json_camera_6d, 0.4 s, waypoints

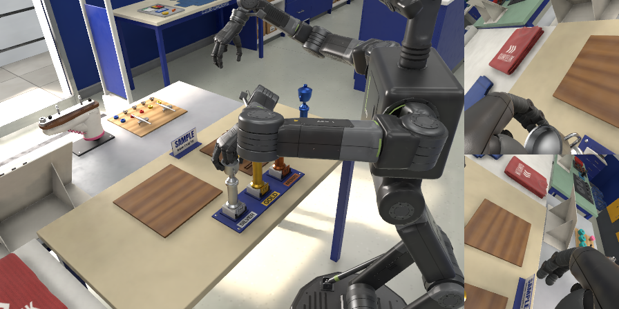R -11 -344 1446, 5 81 58, -81 37 -45, 69, tips 15 5 124, 23 89 126, 7 88 126, -10 40 66, -21 39 60. L -5 26 1203, 6 81 58, 93 -25 27, 47, tips 16 -16 124, 24 -78 125, 6 -78 125, -9 -40 63, -21 -40 57. Base. Camera 926, -6 -82 -58
{"right": {"position": [-0.011, -0.344, 1.446], "rotation": [0.585, 0.444, -0.679, -0.810, 0.373, -0.453], "gripper": 0.069, "thumb": [0.015, 0.005, 0.124], "index": [0.023, 0.089, 0.126], "middle": [0.007, 0.088, 0.126], "ring": [-0.010, 0.040, 0.066], "little": [-0.021, 0.039, 0.060]}, "left": {"position": [-0.005, 0.026, 1.203], "rotation": [-0.368, -0.521, 0.770, 0.928, -0.255, 0.271], "gripper": 0.047, "thumb": [0.016, -0.016, 0.124], "index": [0.024, -0.078, 0.125], "middle": [0.006, -0.078, 0.125], "ring": [-0.009, -0.040, 0.063], "little": [-0.021, -0.040, 0.057]}, "base": [0.000, 0.000, 0.000]}

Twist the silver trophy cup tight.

{"right": {"position": [-0.011, -0.343, 1.445], "rotation": [0.585, 0.445, -0.678, -0.809, 0.373, -0.453], "gripper": 0.069, "thumb": [0.015, 0.004, 0.124], "index": [0.024, 0.089, 0.126], "middle": [0.007, 0.088, 0.125], "ring": [-0.010, 0.040, 0.066], "little": [-0.021, 0.039, 0.060]}, "left": {"position": [-0.005, 0.028, 1.202], "rotation": [0.432, -0.539, 0.723, 0.900, 0.207, -0.383], "gripper": 0.032, "thumb": [0.017, -0.036, 0.120], "index": [0.023, -0.066, 0.123], "middle": [0.006, -0.066, 0.122], "ring": [-0.010, -0.040, 0.058], "little": [-0.021, -0.039, 0.054]}, "base": [0.000, 0.000, 0.000]}
